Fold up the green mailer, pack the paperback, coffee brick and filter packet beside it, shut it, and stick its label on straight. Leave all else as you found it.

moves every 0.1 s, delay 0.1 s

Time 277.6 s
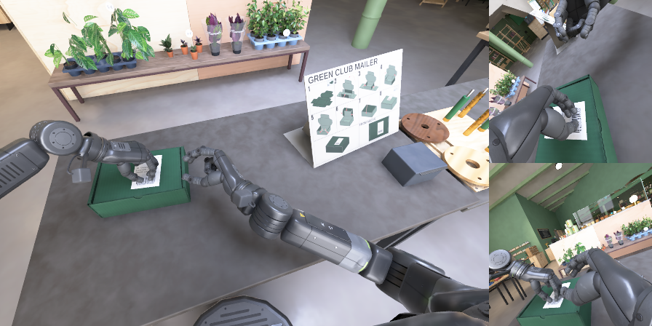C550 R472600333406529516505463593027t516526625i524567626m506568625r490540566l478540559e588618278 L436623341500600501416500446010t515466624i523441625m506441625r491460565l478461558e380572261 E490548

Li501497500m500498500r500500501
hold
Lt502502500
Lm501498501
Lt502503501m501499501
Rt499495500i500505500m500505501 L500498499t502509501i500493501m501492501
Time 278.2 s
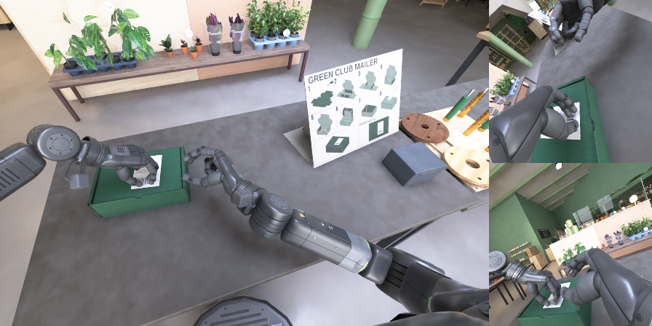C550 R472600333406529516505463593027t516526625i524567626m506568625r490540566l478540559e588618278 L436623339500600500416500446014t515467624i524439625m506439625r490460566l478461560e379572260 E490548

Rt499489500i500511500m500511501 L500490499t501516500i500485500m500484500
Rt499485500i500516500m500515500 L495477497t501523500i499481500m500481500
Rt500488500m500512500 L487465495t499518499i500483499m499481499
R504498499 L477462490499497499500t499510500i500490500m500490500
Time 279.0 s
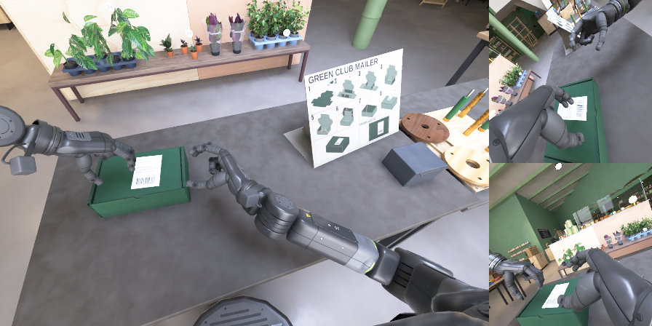C550 R476599332406529516505463593059t515510625i524584626m506584626r490540566l478540559e590617277 L423606333506600497424503435061t515491624i524415625m507415625r490460566l478461560e373564251 E490548

R523495495 L458488479493475491500
R523494495 L459489480493476491500
R523495495 L459489480493476491500
R524495496 L458488480493475491500
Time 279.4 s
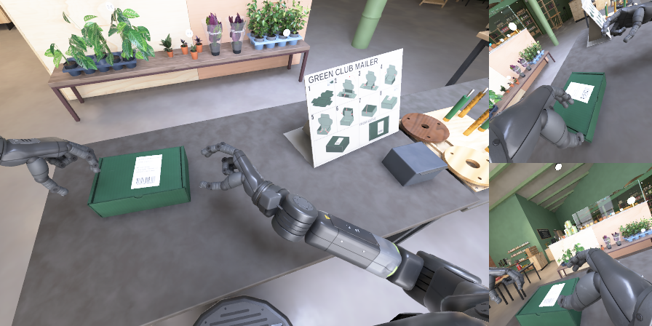C550 R485597331406529516505462593059t515510625i524584626m506584626r490540566l478540559e599615274 L407601325520598492449504414061t515491624i524415625m507416625r490460566l478461560e369559236 E490548

R524495496e524485493 L458488479493475491500
R519495497e519487495 L467490484495480493500
Re510493497 L483495491
R503499500 L496499498499497499500
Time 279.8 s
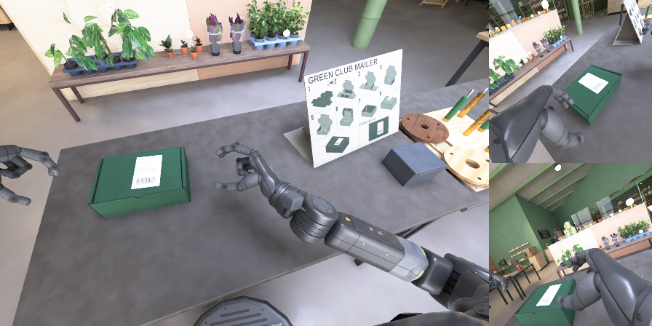C550 R492596329406529516504462593059t515510625i524584626m506584626r490540566l478540559e607610272 L392598318533594493477501403061t515491624i524415625m507416625r490460566l478461560e368553222 E490548

L501500501
hold
hold
hold
R502500500
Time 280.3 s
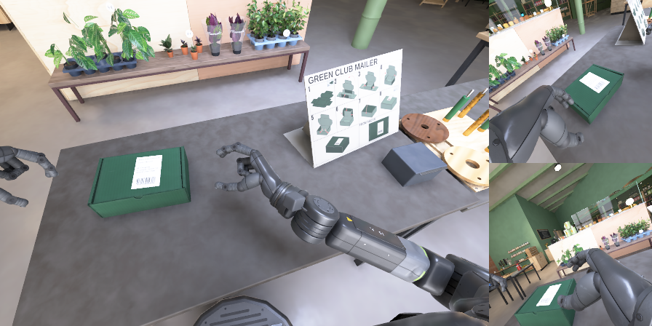C550 R493596329406529516505462593059t515510625i524584626m506584626r490540566l478540559e608609271 L392598318533594493478500402061t515491624i524415625m507416625r490460566l478461560e368552221 E490548

R502500500 L501499501
hold
hold
hold
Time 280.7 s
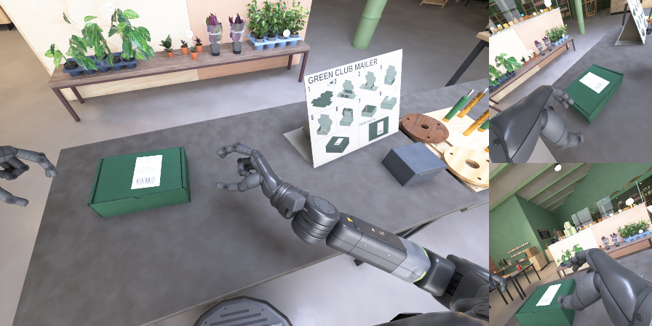C550 R493596329406529516505462593059t515510625i524584626m506584626r490540566l478540559e608609271 L392598318533594493478500402061t515491624i524415625m507416625r490460566l478461560e368552221 E490548

hold
hold
hold
hold
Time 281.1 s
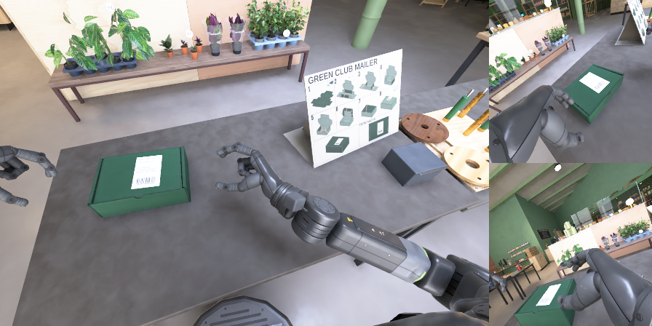C550 R493596329406529516505462593059t515510625i524584626m506584626r490540566l478540559e608609271 L392598318533594493478500402061t515491624i524415625m507416625r490460566l478461560e368552221 E490548

hold
hold
hold
hold
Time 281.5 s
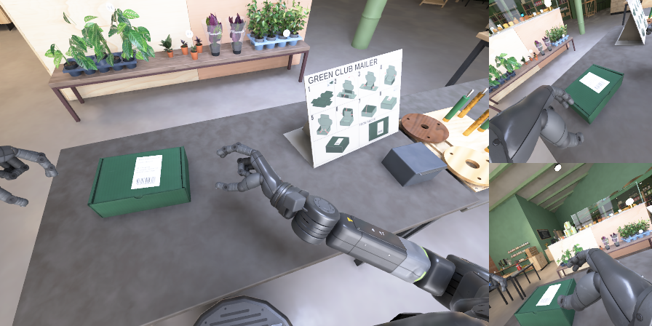C550 R493596329406529516505462593059t515510625i524584626m506584626r490540566l478540559e608609271 L392598318533594493478500402061t515491624i524415625m507416625r490460566l478461560e368552221 E490548

done
